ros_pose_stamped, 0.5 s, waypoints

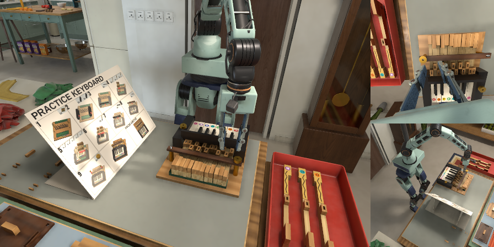R 542 234 134, 2 -1 -100, 26 -97 1, 38. Base. Camera 1144 308 579, -79 -30 -54, -35 94 0
pose: {position: {x: 0.5422, y: 0.2340, z: 0.1338}, orientation: {x: 0.991, y: 0.130, z: 0.011, w: 0.006}}
gripper: {position: 0.0380}
base: {forward: 0.0000, left: 0.0000, turn_left: 0.000}

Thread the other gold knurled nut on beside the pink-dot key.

pose: {position: {x: 0.5015, y: 0.1583, z: 0.1349}, orientation: {x: 0.812, y: 0.584, z: 0.011, w: 0.001}}
gripper: {position: 0.0403}
